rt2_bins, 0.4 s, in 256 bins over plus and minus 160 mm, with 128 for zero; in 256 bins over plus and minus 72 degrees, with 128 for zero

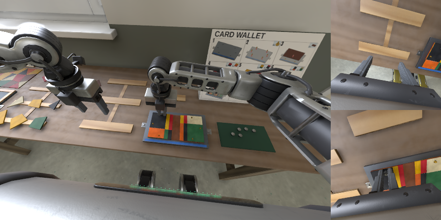R 384 48 37, 0 0 -100, -2 -100 0, 13. L 315 275 123, 0 1 -100, -3 -100 -1, 72. Base. Head 5 54. Camera 113 7 433, 59 6 -81, 10 -100 0

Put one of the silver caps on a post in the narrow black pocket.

0 128 128 128 128 128 128 191 128 128 128 128 128 128 88 128 128 128 128 128
